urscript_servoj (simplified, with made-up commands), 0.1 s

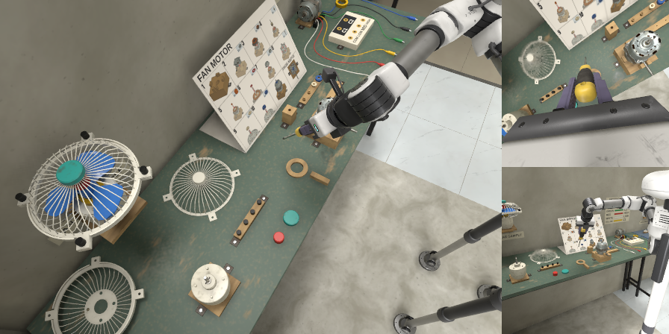R joints 42 109 -81 119 -101 89 101, 735 120 246, 52 -12 -85, -34 -94 -7, 31. Torso joints 631. Base. Camera 563 596 913, 31 -39 -87, -84 -53 -6
servoj([0.7274, 1.9100, -1.4198, 2.0773, -1.7629, 1.5573, 1.7575])
rq_move(182)
set_torso([0.631])
set_base([0.000, 0.000, 0.0000])

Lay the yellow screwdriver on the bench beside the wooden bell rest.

servoj([0.5754, 1.9036, -1.6089, 2.1547, -2.0167, 1.5441, 1.9545])
rq_move(192)
set_base([0.000, 0.000, 0.0001])
